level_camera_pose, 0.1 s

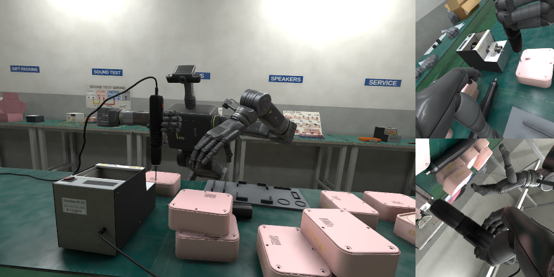R -155 78 611, -40 -5 -92, 92 3 -40, 37, tips 15 23 124, 21 75 125, 4 75 125, -12 75 121, -27 69 109. L 20 169 564, -16 98 7, 79 8 61, 96, tips 15 22 118, 21 -115 119, 4 -116 120, -13 -116 117, -29 -113 96. Base. Camera 303, 1 17 98, 100 -5 0
R461520403460495408592503460037t500500500i500500500m500500500r500500500l500500500 L505542391484598507579508561096t500500500i500500500m500500500r500500500l500500500 B500500500

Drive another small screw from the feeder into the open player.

R461521403460495408592503460022t503539484i500476494m500488497r501495499l500499500 Lt500499500i500501500l500499499
